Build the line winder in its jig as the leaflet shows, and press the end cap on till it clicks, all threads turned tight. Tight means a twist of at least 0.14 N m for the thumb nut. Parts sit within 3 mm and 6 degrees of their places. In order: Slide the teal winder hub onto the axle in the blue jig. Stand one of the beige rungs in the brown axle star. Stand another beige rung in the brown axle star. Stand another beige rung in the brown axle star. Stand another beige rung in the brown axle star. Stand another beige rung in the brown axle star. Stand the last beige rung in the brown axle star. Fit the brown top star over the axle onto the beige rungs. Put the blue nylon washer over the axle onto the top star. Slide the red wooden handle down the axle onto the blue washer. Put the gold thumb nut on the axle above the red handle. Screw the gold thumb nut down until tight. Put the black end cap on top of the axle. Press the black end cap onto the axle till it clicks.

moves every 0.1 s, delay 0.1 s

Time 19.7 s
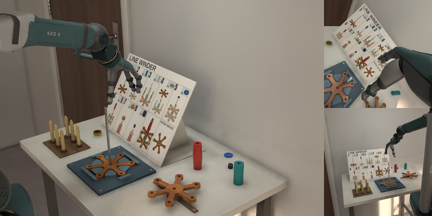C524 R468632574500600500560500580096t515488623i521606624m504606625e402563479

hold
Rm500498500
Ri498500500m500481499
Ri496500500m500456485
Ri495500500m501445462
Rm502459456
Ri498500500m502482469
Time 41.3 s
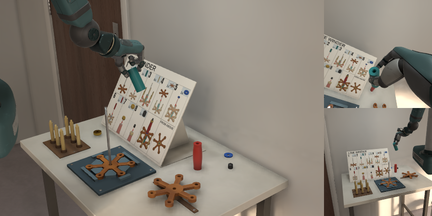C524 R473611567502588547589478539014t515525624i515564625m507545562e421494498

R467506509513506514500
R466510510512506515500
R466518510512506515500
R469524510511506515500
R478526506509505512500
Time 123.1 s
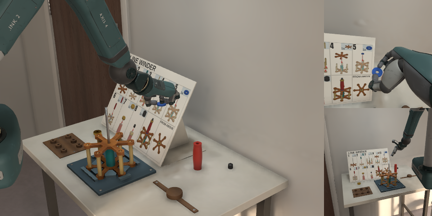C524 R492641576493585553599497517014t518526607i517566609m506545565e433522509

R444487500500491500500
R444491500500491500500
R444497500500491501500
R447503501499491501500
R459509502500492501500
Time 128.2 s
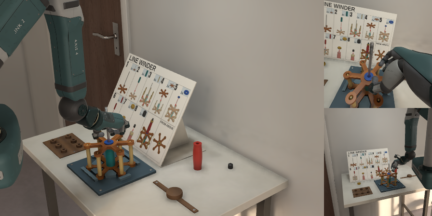C524 R456664568484585551594497534022t517521607i516574609m506544574e434534524

Rt499473515i499526513
Rt501473508i501520506
Rt498482501i501509501
Ri500505499
Ri500503499
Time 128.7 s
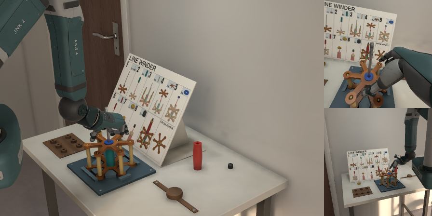C524 R456664569484585551594497534069t516489623i515603625m506544574e434534524

hold
hold
R502500499500501500500t500502501i500499501
R509499498500503500500t500516501i500489501
R519497496501505501500i500489501
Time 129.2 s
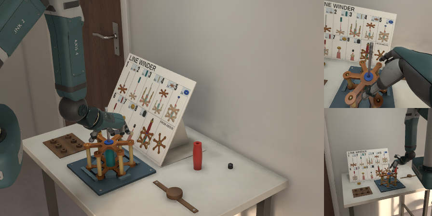C524 R458664568485585551595498531061t515495624i515598625m506544574e435534524

R532495492502509501500t500512501i500485501
R543495489503512501500t500505500i499486500
R550495487503513501500i500488500
R553495487503514501500t500500498i500495500
R554495487504514501500t500508499i500497500
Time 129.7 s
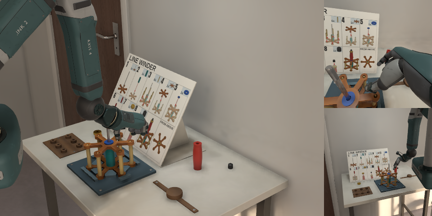C524 R481661564495581558599499510043t515504625i515582625m506544574e442534517

R554496487504513501500t500501500i500497500
R554497488503511501500t500504500i500492500m500500498
R554498489502510500500t500504500i500499500m500500501
R555501491501509500500t500504500i500502500m500500501
R554505494500507500500t500504500m500500501
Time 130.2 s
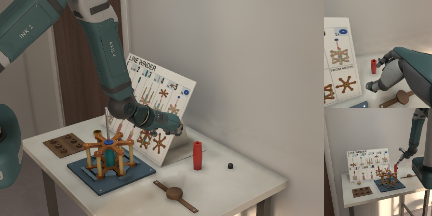C524 R506660561504579561600500493035t515511625i515578625m506544574e451538511

R549512501500505500500
R541517506
R527520510
R515518510500499499500
R505511507
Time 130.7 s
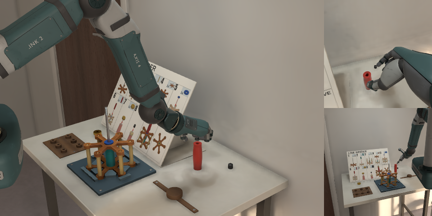C524 R524668565506579561599501489034t515513625i515580625m506544574e459549512

R501504502
hold
hold
R501509507500499500500t500505500i500495500
R502518513500498500500
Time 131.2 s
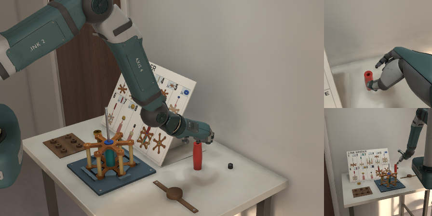C524 R524670566506579561600500490033t515514625i515579625m506544574e460552513

R502520514500498500500t500505500i500495500
R501514511t500504500i500495500
R500506506500499500500t500504500i500495500
Rt500504500i500495500
Rt500504500i500495500
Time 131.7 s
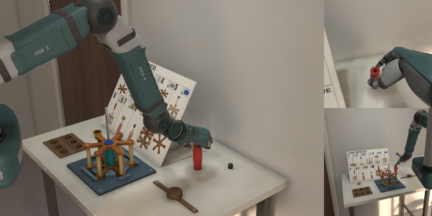C524 R524677571504579561600500493022t515521625i515571625m506544574e461558516

Rt500505500i500495500
Rt500505500i500495500
Rt500505500i500495500
Rt500505500i500495500
Rt500502500i500499500
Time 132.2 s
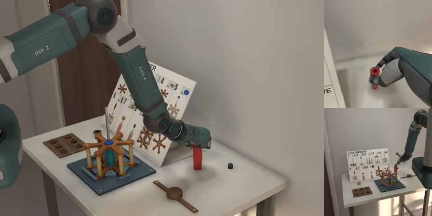C524 R524677571505579561600500492013t515527625i515565626m506544574e461558516

Rt500504499i500496499m500500499
Rt500508498i501492498m500500497
R500499500t501511497i502489497
R500491500m500500497
R499481500t501511497i502488497m500500497
R493469500m500500497
R485460500500498500500m500500497
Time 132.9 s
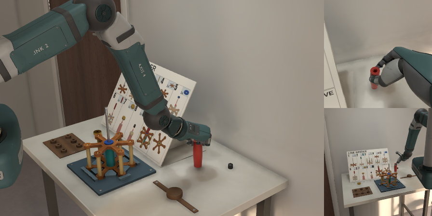C524 R524670571504579561600500493011t515528624i516564626m506544569e459552515

R476456501500497500500
R468456502500496500500m500500497
R462459503500496500500
R459461503500495500500m500500497
R457464503500495501500
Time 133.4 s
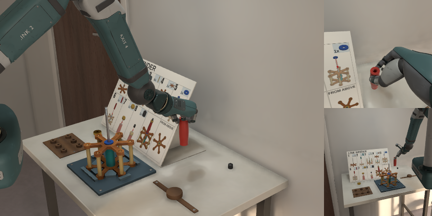C524 R510650571502579561600499498011t515528624i516564626m507544566e445531510

R455465504500494501500m500501498
R454466504500493500500
R453467505500493500500
R453468505500493501500
R452469505500492501500
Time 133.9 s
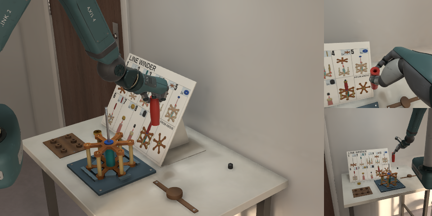C524 R487632571495579561600499509011t515528624i516564626m507545564e427516502

R451471504500492500500
R450473504500491500500
R451476505500491501500
R454480505500491501500
R465490504500493501500
